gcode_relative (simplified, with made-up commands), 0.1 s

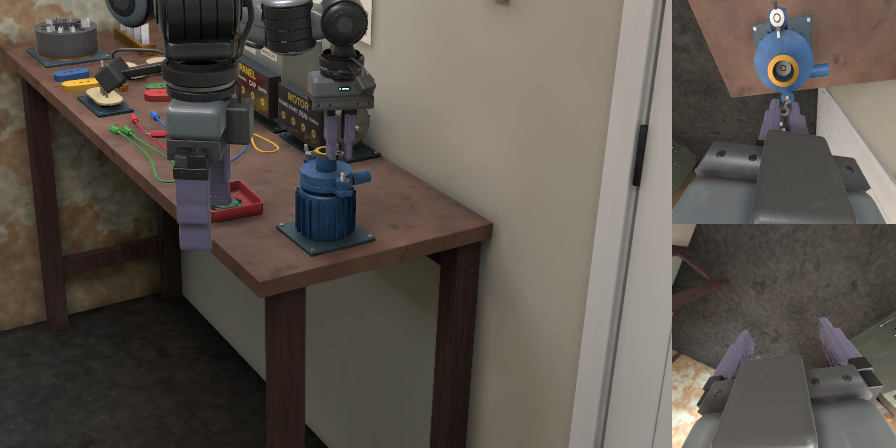R 364 -552 1175, 0 0 -100, 0 -100 0, 94. L 445 112 990, -1 0 -100, 96 29 -1, 15. Base. Camera 557 -1520 1622, -6 90 -42, 100 8 1

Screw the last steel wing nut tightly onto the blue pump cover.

T2 G91 G1 X1.0 Y-0.8 Z-5.4 A-0.1 B0.0 C0.8 S0.0
